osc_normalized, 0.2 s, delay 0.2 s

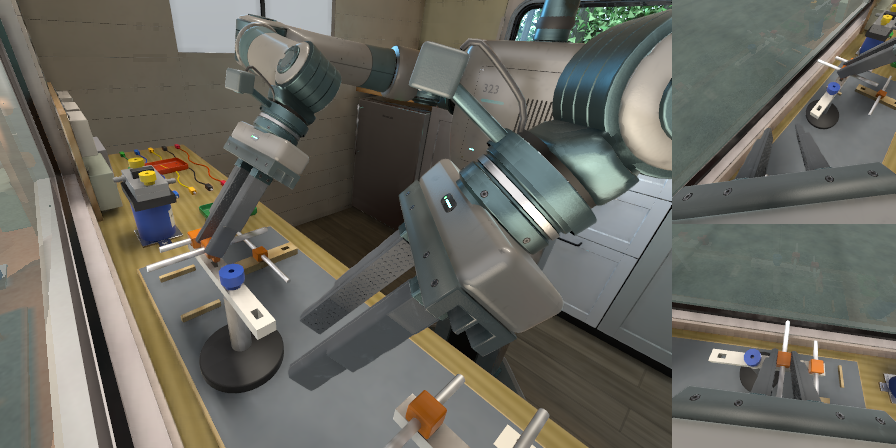R 734 -126 186, 62 -3 -78, -5 -100 -1, 23. L 754 120 222, 44 -47 -77, -73 -69 0, 43. Base. Camera 872 259 436, -61 -62 -49, -73 68 5

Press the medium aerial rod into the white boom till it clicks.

[-0.003, -0.006, -0.022, 0.000, 0.000, 0.000, 1.00, 0.000, 0.000, 0.000, 0.000, 0.000, 0.000, 0.33, 0.000, 0.000, 0.000]
